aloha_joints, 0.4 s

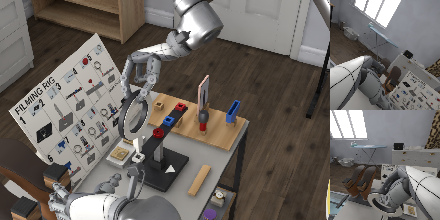R joints 140 43 -119 91 -70 32 -85, 626 78 349, 9 59 -81, 99 -15 -1, 12, tips 16 37 134, 25 65 135, 6 64 135, -11 46 60. L joints 23 84 5 104 -91 51 -97, 617 348 330, 45 -78 -43, -83 -54 12, 104, tips 9 10 133, 25 -112 135, 6 -113 135, -11 -113 131. Torso joints 526. Base. Camera 249 893 1072, 26 -71 -65, -94 -34 0
[0.401, 1.467, 0.082, 1.808, -1.582, 0.892, -1.686, 1.00, 0.009, 0.010, 0.133, 0.025, -0.112, 0.135, 0.006, -0.113, 0.135, -0.011, -0.113, 0.131, 2.437, 0.757, -2.070, 1.597, -1.223, 0.556, -1.490, 0.11, 0.016, 0.037, 0.134, 0.025, 0.065, 0.135, 0.006, 0.064, 0.135, -0.011, 0.046, 0.060, 0.526, 0.000, 0.000, 0.000]

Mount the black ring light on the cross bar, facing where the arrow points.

[0.401, 1.467, 0.082, 1.808, -1.582, 0.892, -1.686, 1.00, 0.009, 0.010, 0.133, 0.025, -0.112, 0.135, 0.006, -0.113, 0.135, -0.011, -0.113, 0.131, 2.446, 0.741, -2.076, 1.608, -1.237, 0.545, -1.454, 0.00, 0.016, 0.057, 0.128, 0.025, 0.057, 0.133, 0.007, 0.053, 0.130, -0.011, 0.046, 0.061, 0.526, 0.000, 0.000, 0.000]
